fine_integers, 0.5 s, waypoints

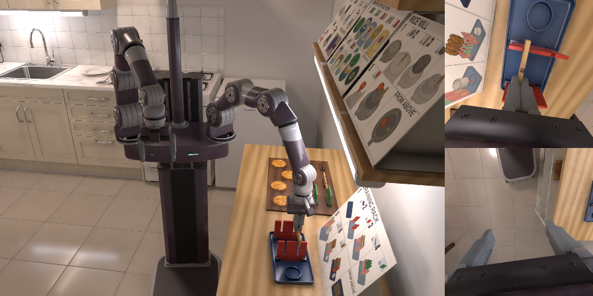R 348 -38 389, 0 0 -100, 0 100 0, 94. L 407 460 119, 0 0 -100, -8 -100 0, 5. Base. Camera 1459 144 998, -89 3 -46, 4 100 0
34804,-3753,38851,3,-31395,29,9400,40702,46035,11889,31368,-1250,-32,520,0,0,0

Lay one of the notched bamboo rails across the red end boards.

34793,-3745,38855,2,-31404,14,9400,40685,46020,10635,31373,-1251,-22,0,5,4,-3
